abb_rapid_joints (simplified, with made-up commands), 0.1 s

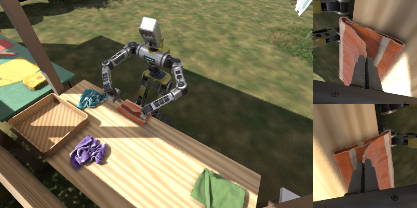R joints 74 18 -76 67 92 -99 -39, 472 -66 894, -32 14 -94, -95 1 32, 3. L joints 91 41 -108 74 123 -80 -61, 471 202 894, -30 -35 -89, 95 0 -32, 3. Torso joints 404. Base. Camera 1120 651 1936, -58 -31 -75, -53 85 6
T_ROB_R: MoveAbsJ [74.1,17.6,-75.7,67.4,91.9,-98.9,-39.0], v10, fine, tool0;
T_ROB_R: g_MoveTo 2.9;
T_ROB_L: MoveAbsJ [91.3,41.1,-107.8,73.6,123.4,-79.9,-61.3], v10, fine, tool0;
T_ROB_L: g_MoveTo 2.8;
Set_torso [403.5];
Set_base [0.0,0.0,0.0];

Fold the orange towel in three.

T_ROB_R: MoveAbsJ [73.6,13.0,-76.6,56.1,91.4,-99.0,-45.5], v500, fine, tool0;
T_ROB_R: g_MoveTo 3.8;
T_ROB_L: MoveAbsJ [88.4,35.6,-108.8,63.2,125.6,-82.1,-66.1], v500, fine, tool0;
T_ROB_L: g_MoveTo 3.8;
Set_torso [404.7];
Set_base [0.1,0.0,0.0];
